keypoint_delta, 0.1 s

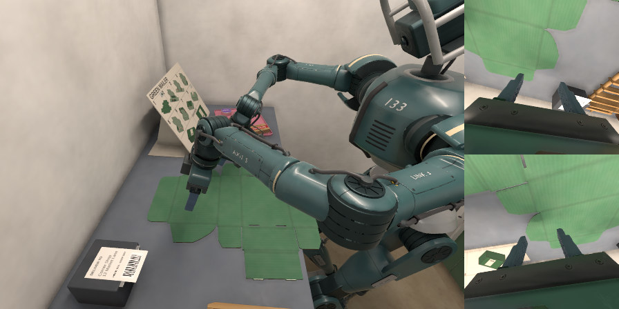R -28 519 717, -41 91 1, 0 1 -100, 60. L -96 465 471, -30 95 6, -3 6 -100, 70. Base. Camera 615, 1 58 81, 100 -2 0

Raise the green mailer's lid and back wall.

R469526473479490500478490500 L479520494482495504483494503 B500500500
